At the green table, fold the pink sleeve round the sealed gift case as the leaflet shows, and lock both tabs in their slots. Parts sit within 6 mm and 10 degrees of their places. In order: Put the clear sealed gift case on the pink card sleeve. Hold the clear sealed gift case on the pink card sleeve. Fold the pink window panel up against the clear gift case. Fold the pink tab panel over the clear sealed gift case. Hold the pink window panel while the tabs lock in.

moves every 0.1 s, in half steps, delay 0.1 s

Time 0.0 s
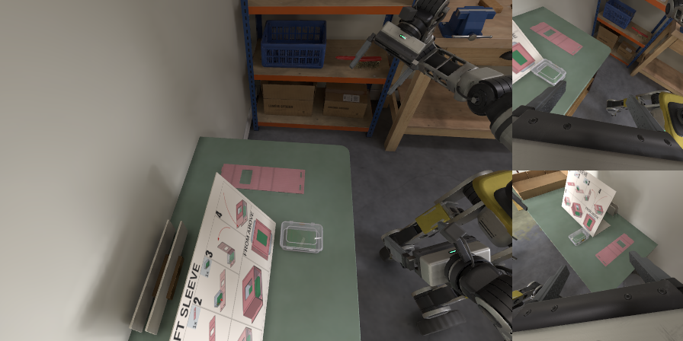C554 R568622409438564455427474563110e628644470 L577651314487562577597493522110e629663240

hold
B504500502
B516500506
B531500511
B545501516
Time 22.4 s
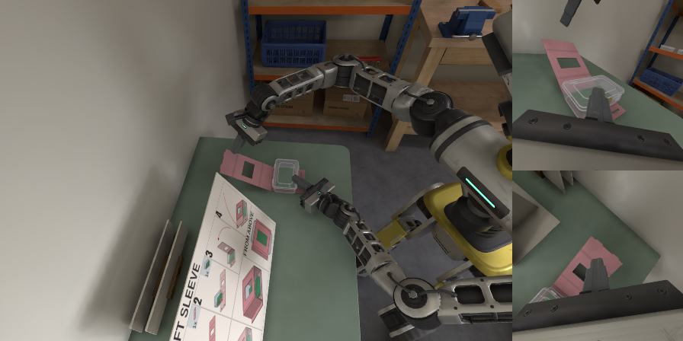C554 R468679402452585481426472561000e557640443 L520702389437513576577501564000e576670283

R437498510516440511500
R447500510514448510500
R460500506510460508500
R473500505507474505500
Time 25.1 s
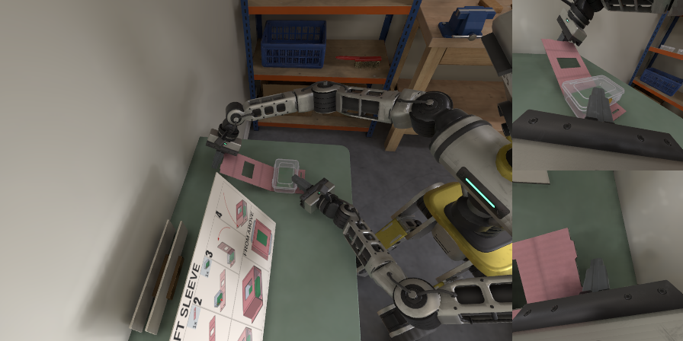C554 R452701405456584469410458514000e548649433 L520702389437513576577500564000e576670283

R560444493499500494500
R564448492498500490500
R564454492497500486500
R559460491497500484515
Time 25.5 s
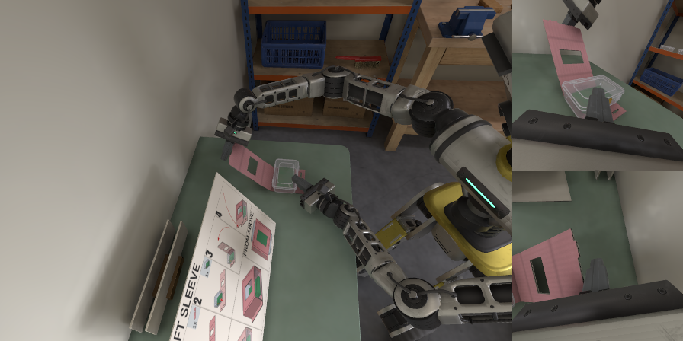C554 R465688403460586468408463514000e556643442 L520702389437513576577500564000e576670283

R555464491497500482500
R551466492496500480537
R550472494496498478500
R550482494497498476526
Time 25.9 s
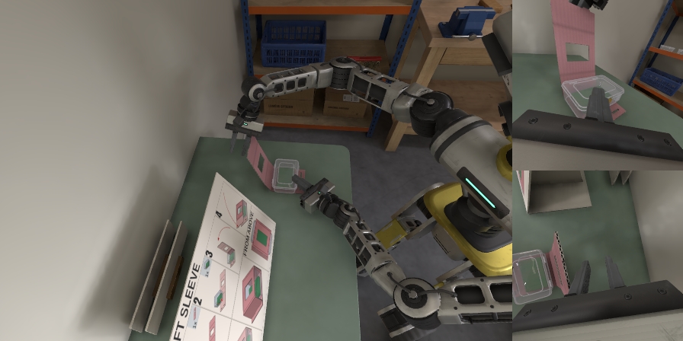C554 R477680401472590466404476515041e559640445 L520702389437513576577500564000e576670283

R549488492498500478500
R551492492497500482527
R556496493497500484500
R558502493497500484515
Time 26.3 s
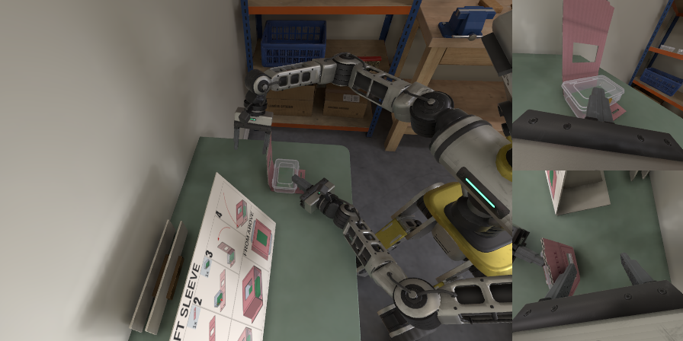C554 R488677399485592464402490515095e562638447 L520702389437513576577500564000e576670283

R559508491497500486500
R561514490498500490500
R558522493498500492500
R548526495
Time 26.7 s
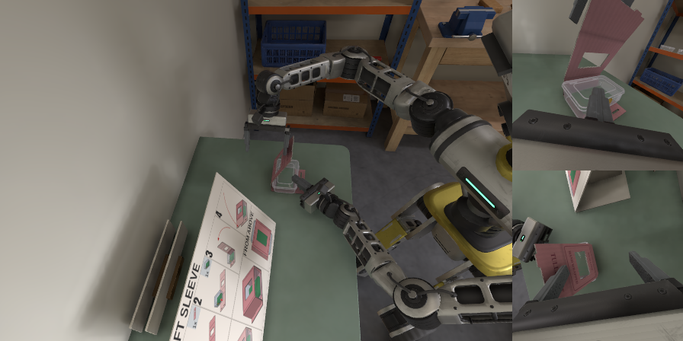C554 R501679397492593463401498516110e570634452 L520702389437513576577500564000e576670283

R538530495
R532532496
R526532497
R522532498
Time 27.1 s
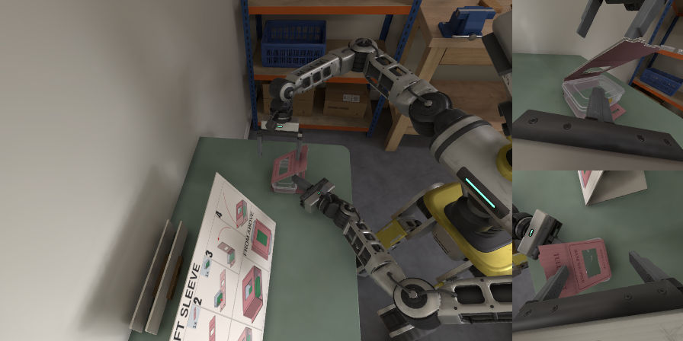C554 R510685396493593463401499516110e575631454 L520702389437513576577500564000e576670283

R520534496
R516534499
R512530500
R510526500
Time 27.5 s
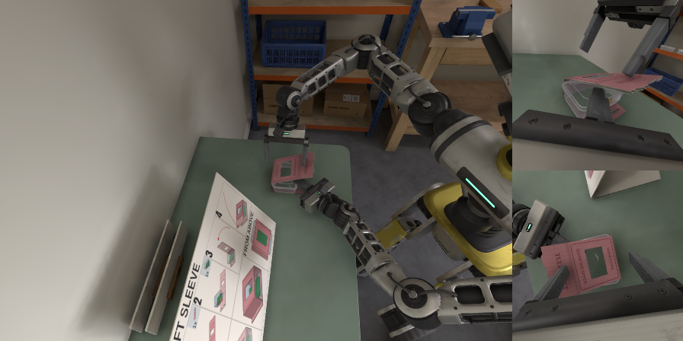C554 R514691395493593463401499516110e577630455 L520702389437513576577500564000e576670283

R504516499
R500508500
hold
hold
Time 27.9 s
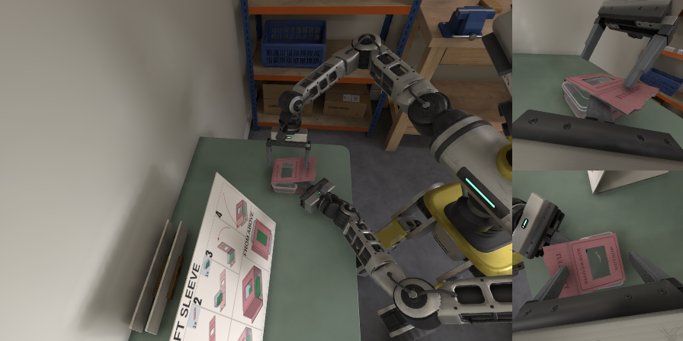C554 R515694395494593463401500516110e577630455 L520702389437513576577500564000e576670283

hold
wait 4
L499510496
L503500493
L514496479
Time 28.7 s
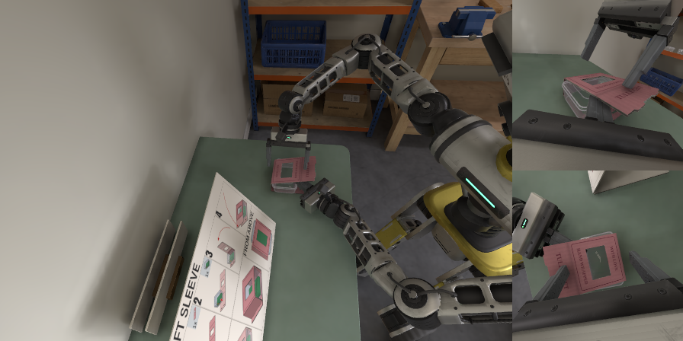C554 R515694395494593463401500516110e577630455 L520702389437514576577500564000e575669282

R500504500 L529494462
R502508500 L546492442
R504514499 L558492432
R504522499 L551492437
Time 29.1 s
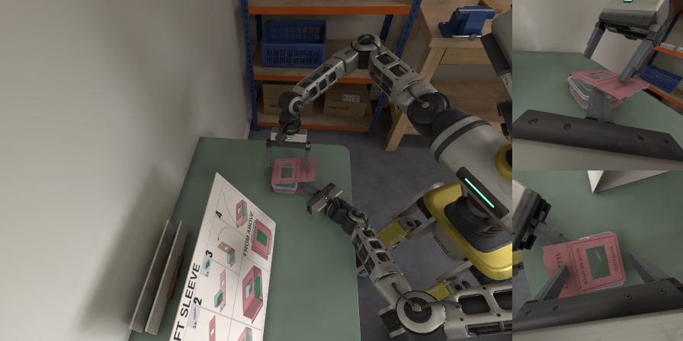C554 R515695395494593463401500516110e577630455 L528700379437516576577500564000e575667269

R504528499 L538492454
R502534500 L520496478
R502536500
R498532500500498500500 L500500500
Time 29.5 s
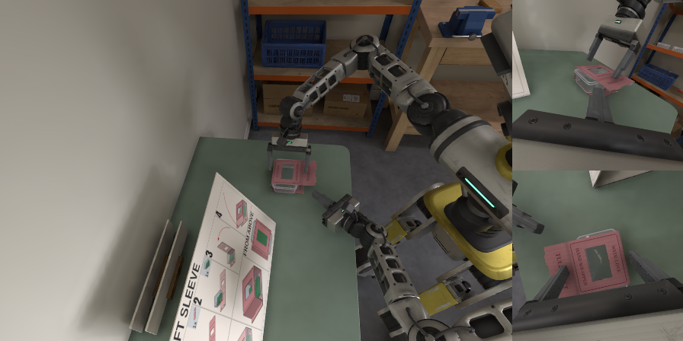C554 R516701395494593463401500516110e576631454 L535699371437516576577500564000e577666262

R494524501
R492528502
R490532502
R490536502
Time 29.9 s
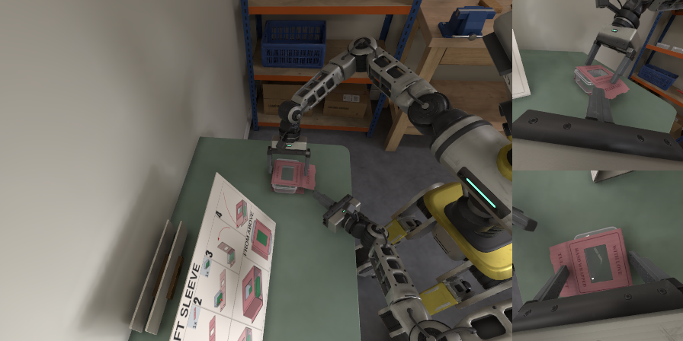C554 R516704395497592462401503515110e574632454 L535699371437515576577500564000e577666262

R490538502
R491534504
hold
hold
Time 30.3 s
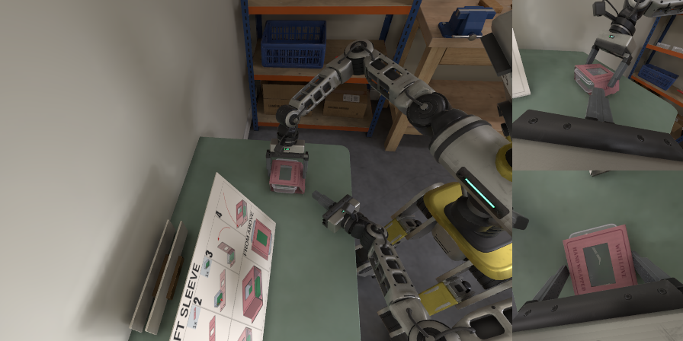C554 R515708395497592462401503515110e573634453 L535699371437515576577500564000e577666262

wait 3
L498502502
hold
hold
L498502500
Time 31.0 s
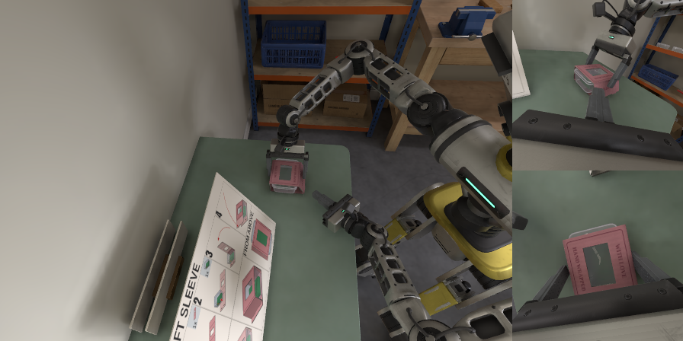C554 R515708395497592462401502515110e573634453 L535699371437515576577500564000e577666262

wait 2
R496506501503502506495
R496502501
R496494501501500506500
R496486501
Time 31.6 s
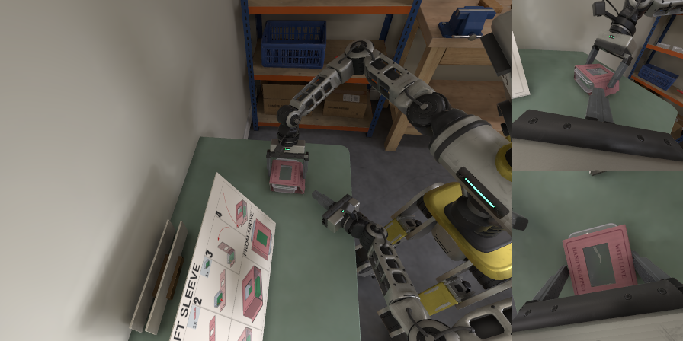C554 R515707395495593463401501515109e574633453 L535699371437516576577500564000e577666262

R498486500501500504505
R498490500
R500496500500500500505
R500500500
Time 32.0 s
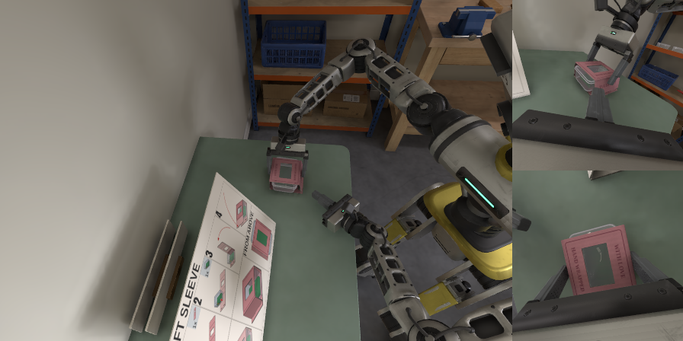C554 R514705395494593463401499515104e575632454 L535699371437515576577500564000e577666262

R500508500
R500512500
R500516500
R502516500
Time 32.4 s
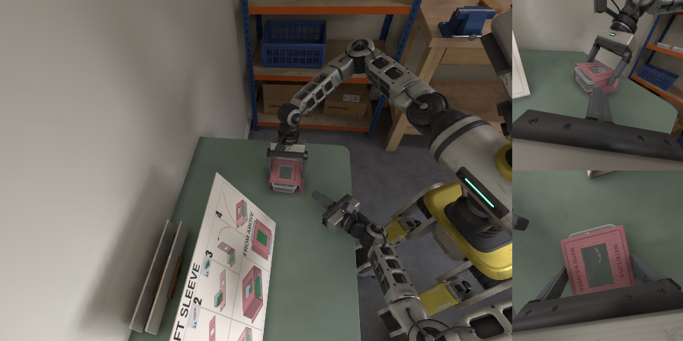C554 R514707395494593463401500515105e574633453 L535699371437515576577500564000e577666262

hold
R500508500
hold
hold
R500504500500500502490
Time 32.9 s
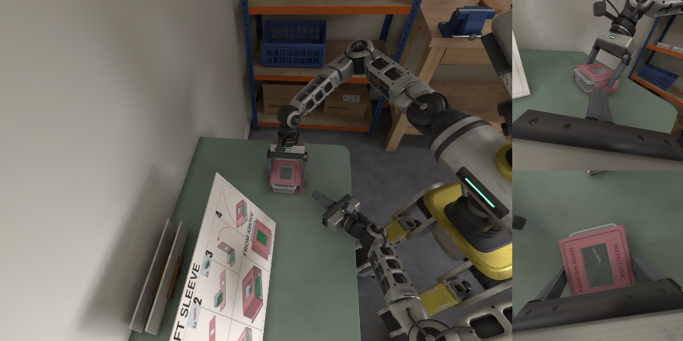C554 R514708395495593463401500515105e574633453 L535699371437515576577500564000e577666262

hold
R500504500500500502490
R500504500500500502490
R500504500500500502490
hold
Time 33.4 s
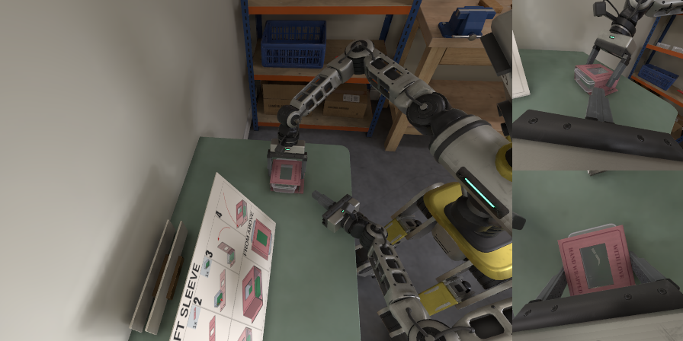C554 R514708395495593463401500515102e574633453 L535699371437515576577500564000e577666262

R500506500
R500508500
R500510500
R500512500
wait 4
R500508500500500502510
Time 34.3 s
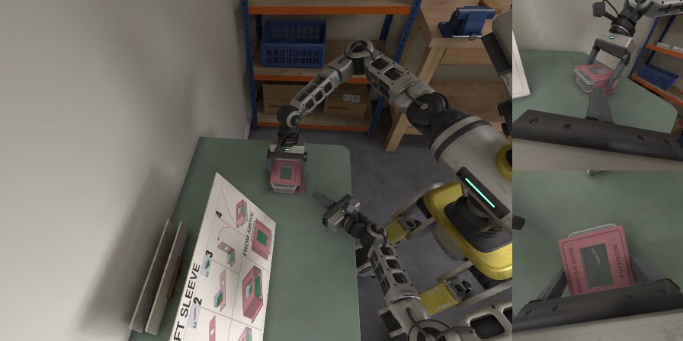C554 R514708395495593463401501515102e574634453 L535699371437515576577500564000e577666262

R500502500
R498492498
R500488498498500502496
R500492500
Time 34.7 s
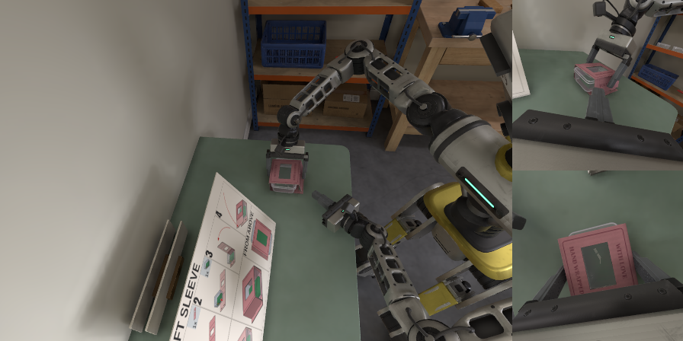C554 R514707395495593463401500515108e574633453 L535699371437515576577500564000e577666262

R498496500500500502497
R498500500
R500506500
R500510500
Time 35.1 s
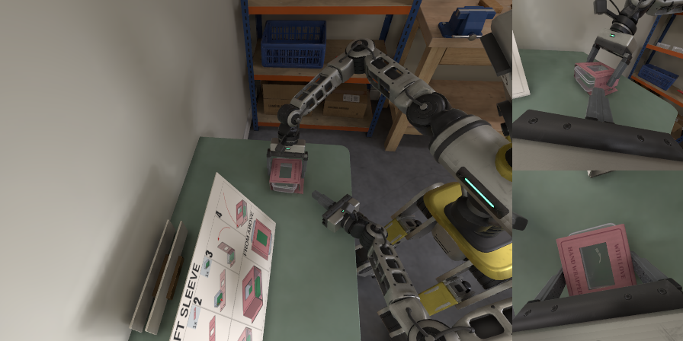C554 R514707395494593463401500515106e574633454 L535699371437515576577500564000e577666262

R500508500
R500504500
hold
hold
hold
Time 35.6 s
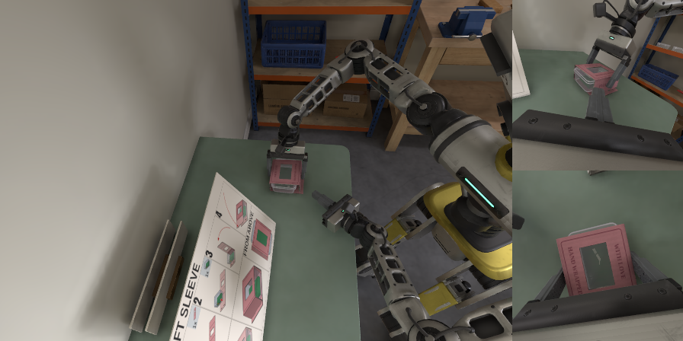C554 R514709395494593463401500515106e574633453 L535699371437516576577500564000e577666262

hold
R502500500
R504498499
hold
R500500500
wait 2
R500502500500500500490
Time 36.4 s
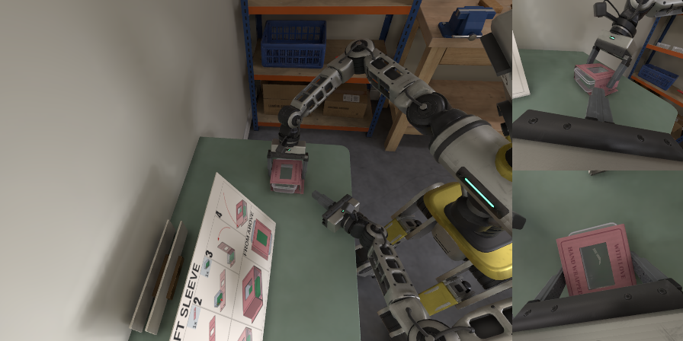C554 R515708395494593463401500515106e574633454 L535699371437516576577500564000e577666262

R500504500500500500490
R500504500500500500490
R500502500500500500490
R500502500500500500490
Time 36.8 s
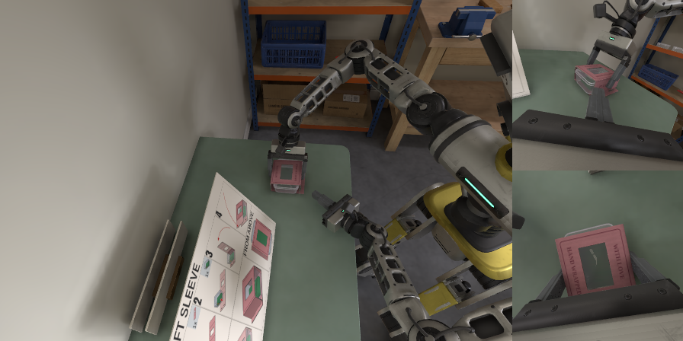C554 R515709395494593463401500515102e574633453 L535699371437515576577500564000e577666262

R500504500
R500506500
R502508500
R502508500
hold
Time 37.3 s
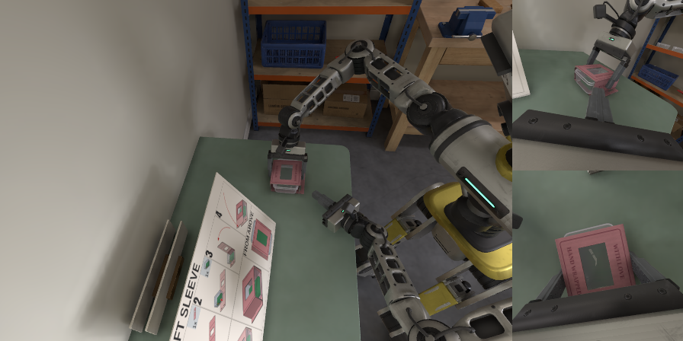C554 R514709395493593463401498515102e574633453 L535699371437515576577500564000e577666262

hold
R502506500500500498510
R502502500500500498503
R500496500
R500490500500500498500
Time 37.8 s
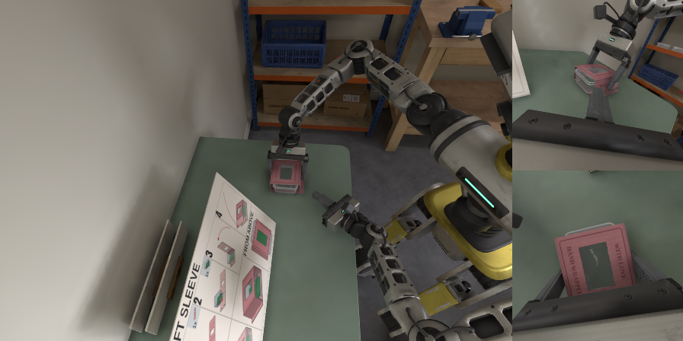C554 R515709395494593463401499515106e574633453 L535699371437516576577500564000e577666262

hold
R500496500
R500502500
R500506500
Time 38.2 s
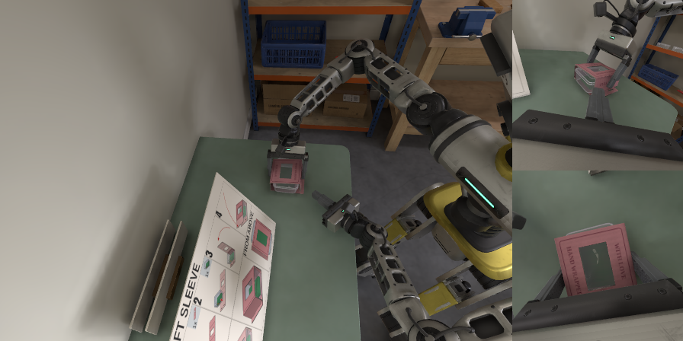C554 R515708395494593463401500515106e574633453 L535699371437515576577500564000e577666262

R500510500
R500508500
hold
hold
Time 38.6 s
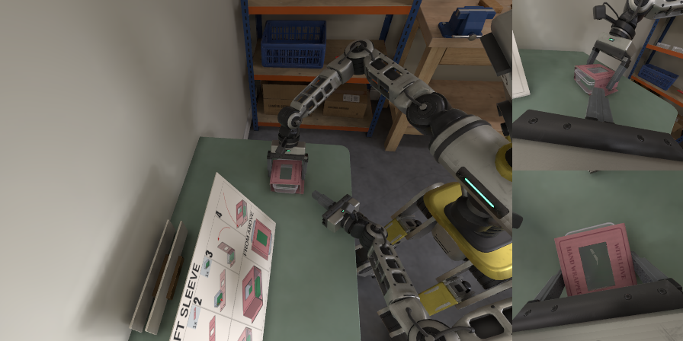C554 R515710395494593463401500515106e574633453 L535699371437515576577500564000e577666262

R500504500500500500490
R500504500500500500490
R502504500500500500490
R502504500500500500490
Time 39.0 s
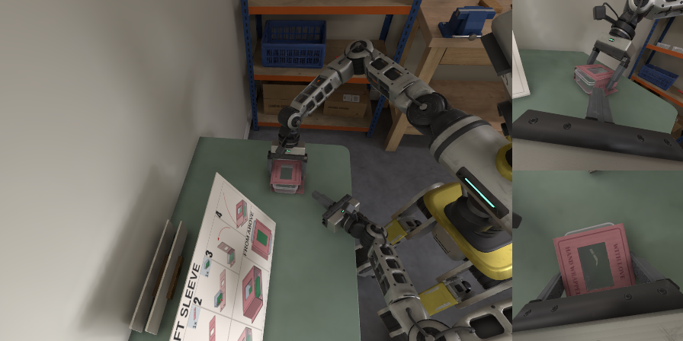C554 R514710395493593463401499515102e574633453 L535699371437515576577500564000e577666262

R502506500500500498490
R502508500
R502510500
R504512499
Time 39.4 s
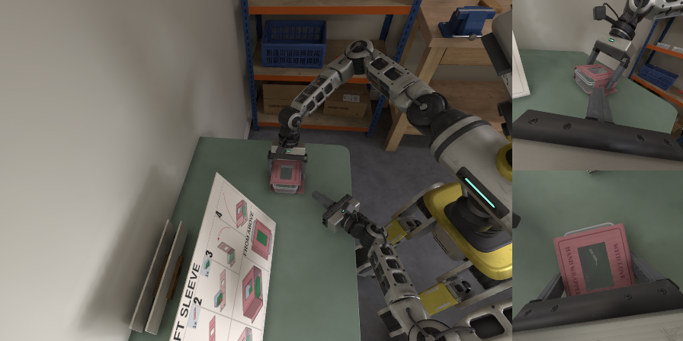C554 R514710395493593463401498515102e574633453 L535699371437515576577500564000e577666262

hold
hold
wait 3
R508510498
R508512498499500496500
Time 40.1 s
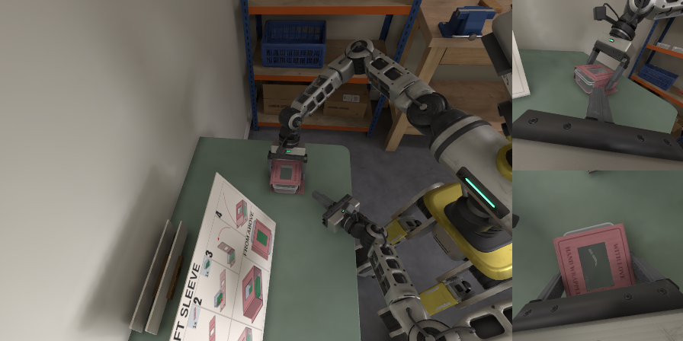C554 R514710395492593463401497515102e574633453 L535699371437515576577500564000e577666262

R508512498
R508512498499500496500
R508512498499500496500
R508512498499500496500
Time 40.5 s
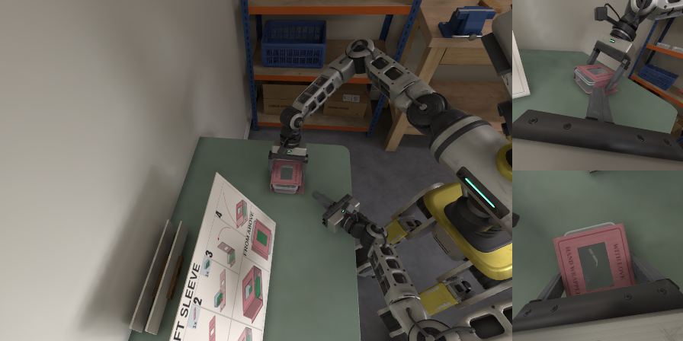C554 R515710395490593463401496515102e575633454 L535699371437515576577500564000e577666262

R506512499499500496500
R506514499
hold
hold
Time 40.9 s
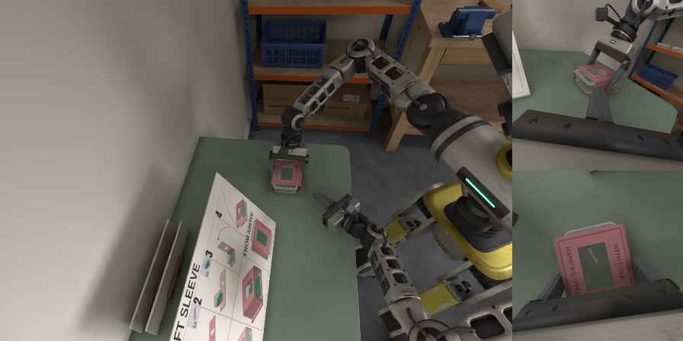C554 R515710395489592464401495515102e575632454 L535699371437515576577500564000e577666262

hold
R506514499499500494504
hold
R506516499
R506516499499500496500
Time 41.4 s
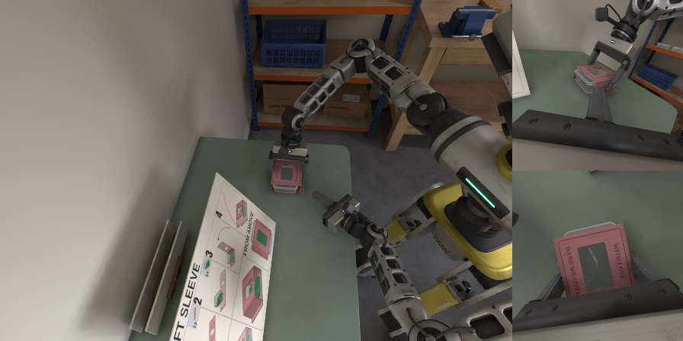C554 R515710395489592463401495515102e575632454 L535699371437515576577500564000e577666262

R506518499
R506520499
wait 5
R504514499
R504510499501500496510
R504508499501500496503
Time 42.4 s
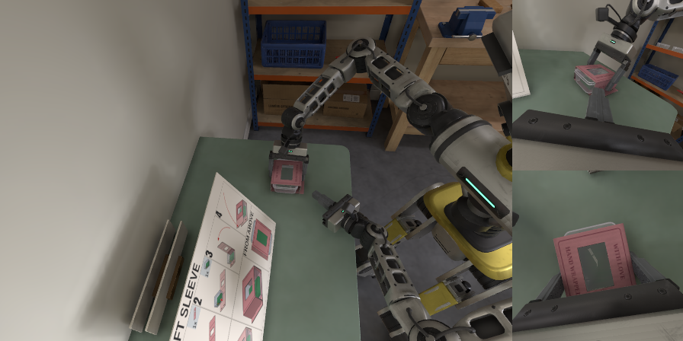C554 R515711395490592463401495515109e575632454 L535699371437515576577500564000e577666262

hold
hold
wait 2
R498502500
hold
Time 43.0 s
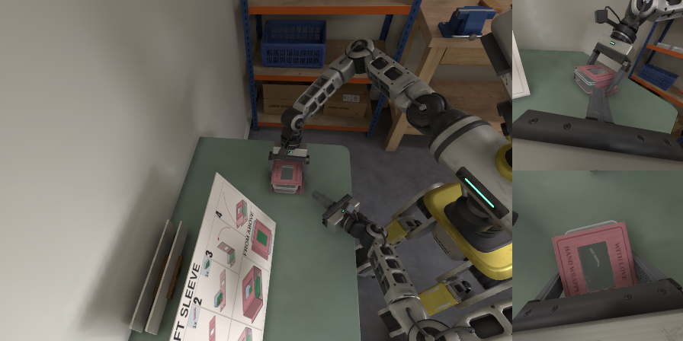C554 R515711395491593463401496515106e574633454 L535699371437515576577500564000e577666262

R498502500
R496502501
hold
R498502500
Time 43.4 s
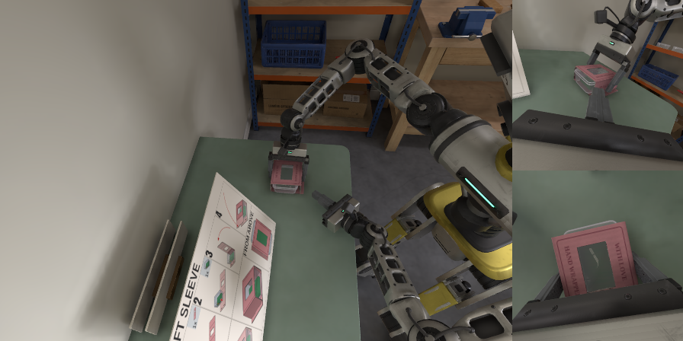C554 R514711395491593463401496515106e574633454 L535699371437515576577500564000e577666262

R498502500
hold
R498502500
hold
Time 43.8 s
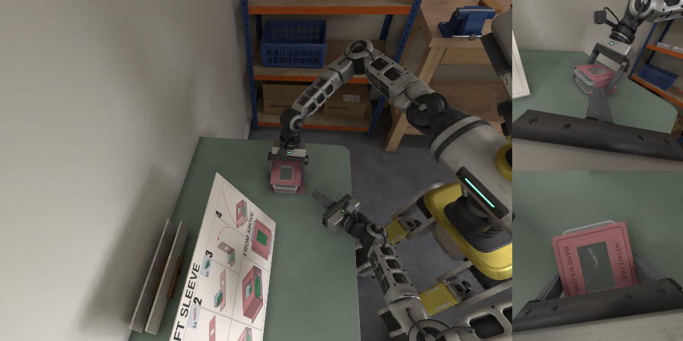C554 R514712395491593463401496515106e574633453 L535699371437515576577500564000e577666262

R500500500500500500497
R500500500500500500496
hold
hold
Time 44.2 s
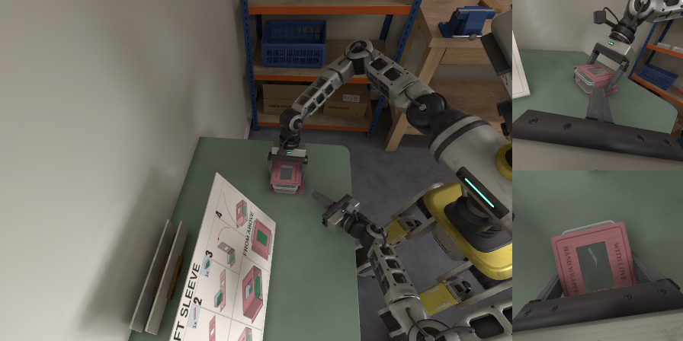C554 R514712395491593463401497515103e574634453 L535699371437515576577500564000e577666262

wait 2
R500500500500500502503 L493496516
L486490531
R500502500 L477488541
R500502500500500500497 L470490546
